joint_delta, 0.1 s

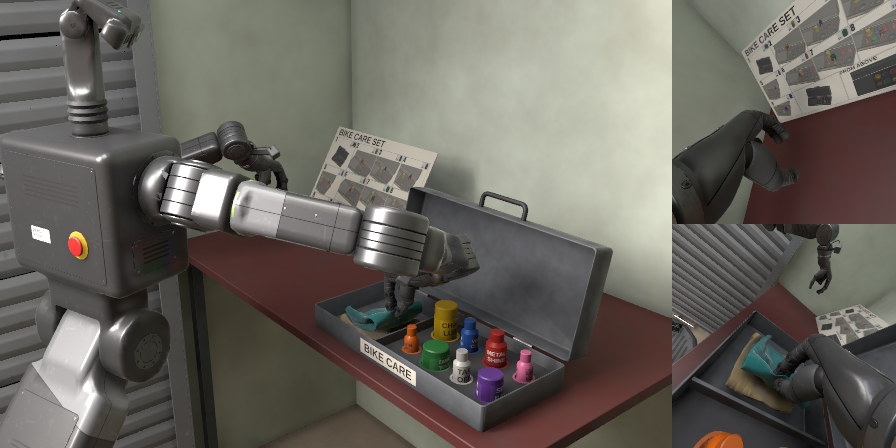R joints 63 81 -86 89 146 -53 -94, 395 -375 60, 9 25 -96, 33 91 26, 0, tips 14 37 124, 23 49 125, 7 51 125, -10 43 56, -22 41 51. L joints 64 23 -56 86 26 -80 51, 630 121 152, 14 1 -99, -99 -7 -14, 46, tips 15 -17 124, 24 -77 125, 6 -77 125, -10 -40 66, -21 -39 60. Torso joints 303. Base. Camera -780 -1042 736, 77 53 -34, 56 -83 -2

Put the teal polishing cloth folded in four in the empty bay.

R496501500498503499494500t505535483i495483492m498483490r500500500l500500500 L500500500500500500500501t500501500i500500500m500500500r500500500l500500500 B500500500
